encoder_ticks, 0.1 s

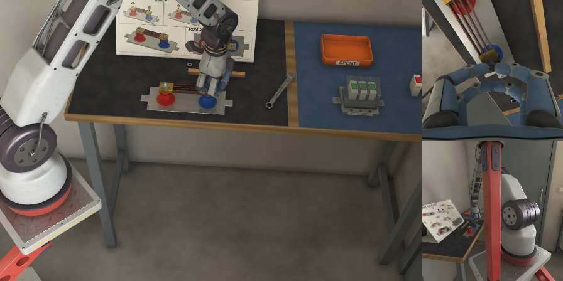R joints 0 37 106 0 37 -22, 806 -3 916, 0 0 -100, 93 37 0, 8, tips 18 -13 130, 18 11 130, -18 7 130, -18 -7 130. Torso joints 452. Base. Camera 66 -836 2095, 41 46 -78, 77 -63 3
2052,2471,3257,2051,2465,1792,8,18,-13,130,18,11,130,-18,7,130,-18,-7,130,452,0,0,2048

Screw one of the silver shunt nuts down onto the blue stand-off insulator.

2053,2465,3276,2051,2450,2110,0,18,-11,130,18,9,129,-18,5,129,-18,-5,129,452,0,0,2048
